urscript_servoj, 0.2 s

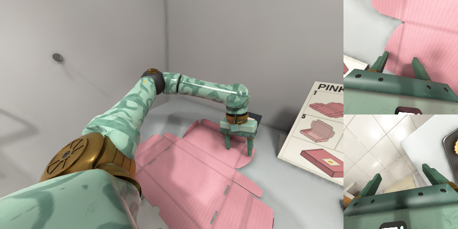R joints 125 61 -92 88 143 -128 73, 571 -400 94, 0 0 -100, 0 100 0, 110. L joints -47 123 65 103 131 -79 84, 575 256 26, 12 -28 -95, -34 89 -30, 64. Torso joints 137. Base. Head 65 31. Camera 204 81 369, 37 78 -51, 90 -43 0
servoj([2.1900, 1.0725, -1.6061, 1.5339, 2.4934, -2.2321, 1.2694]) # right
rq_move(0) # right
servoj([-0.8247, 2.1516, 1.1393, 1.7971, 2.2922, -1.3703, 1.4617]) # left
rq_move(106) # left
set_torso([0.137])
set_base([0.000, 0.000, 0.0000])
set_head([1.1285, 0.5351])

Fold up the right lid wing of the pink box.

servoj([2.1929, 1.0736, -1.6064, 1.5354, 2.4958, -2.2341, 1.2714]) # right
servoj([-0.8023, 2.2221, 1.1289, 1.7747, 2.3035, -1.4711, 1.5623]) # left
rq_move(14) # left
set_base([0.000, 0.000, 0.0005])
